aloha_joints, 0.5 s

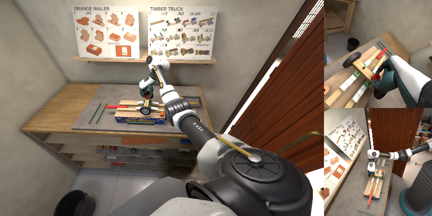R joints 58 16 54 46 -100 -67, 614 -281 187, 0 0 -100, 38 93 0, 10, tips 17 28 124, 16 63 124, 7 43 71, -10 41 63, -21 39 57. Torso joints 445. Base. Head -33 46. Camera 62 -48 689, 59 -37 -72, -54 -84 0
[1.006, 0.278, 0.937, 0.796, -1.753, -1.174, 0.11, 0.017, 0.028, 0.124, 0.016, 0.063, 0.124, 0.007, 0.043, 0.071, -0.010, 0.041, 0.063, -0.021, 0.039, 0.057, 0.445, 0.000, 0.000, 0.000, -0.567, 0.800]

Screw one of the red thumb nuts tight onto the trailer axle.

[0.867, 0.284, 1.188, 0.739, -1.665, -0.839, 0.00, 0.016, 0.042, 0.120, 0.017, 0.052, 0.122, 0.007, 0.043, 0.066, -0.010, 0.041, 0.058, -0.021, 0.040, 0.054, 0.445, 0.000, 0.000, 0.000, -0.566, 0.800]
